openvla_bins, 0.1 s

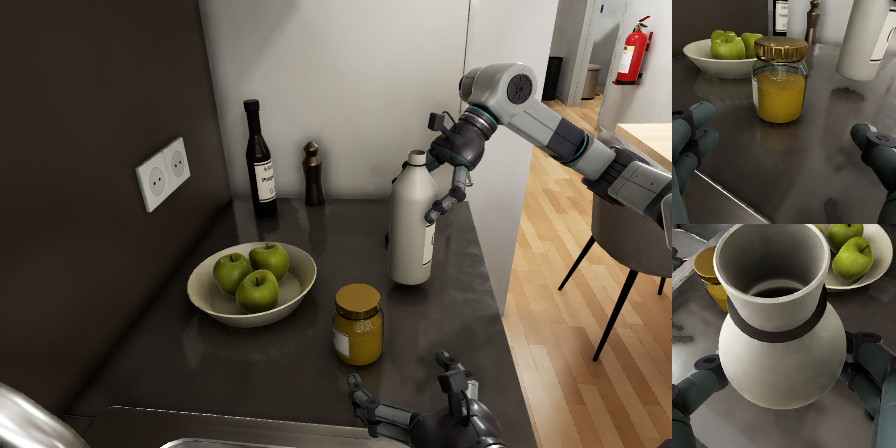R 133 -34 739, -60 79 7, -46 -42 79, 67, tips 0 -43 145, 12 41 146, -12 40 147. L 81 188 551, -36 -25 90, 93 -21 31, 105, tips 0 62 145, 12 -60 146, -12 -60 147. Camera 492, -4 -88 -48

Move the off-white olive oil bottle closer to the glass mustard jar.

129 132 128 128 124 127 106 128 128 128 128 128 128 128 128 128 128 128 128 128 128 128 213 128 128 128 128 128 128 128 128 128
